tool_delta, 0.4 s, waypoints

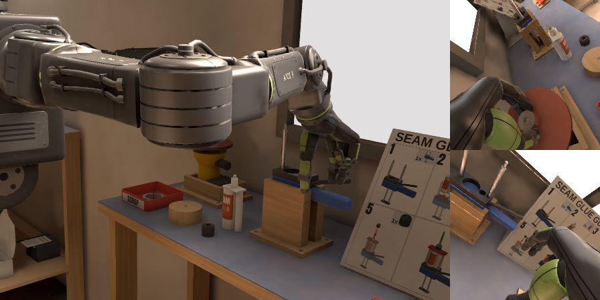R 176 260 863, 1 100 1, 73 -1 68, 70, tips 15 4 125, 24 89 125, 6 90 126, -10 40 66, -22 39 60. L -29 301 1382, 1 100 1, -75 0 66, 26, tips 18 -26 124, 24 -66 125, 7 -67 125, -10 -41 56, -22 -42 51. Base. Camera 465, 1 24 97, 100 -4 0

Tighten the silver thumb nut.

R500500500500500500501t500500500i500501500m500501500r500500499l500500500 L499500501500501452516t497507500i499491500m500493500r500501506l500502505 B500500500
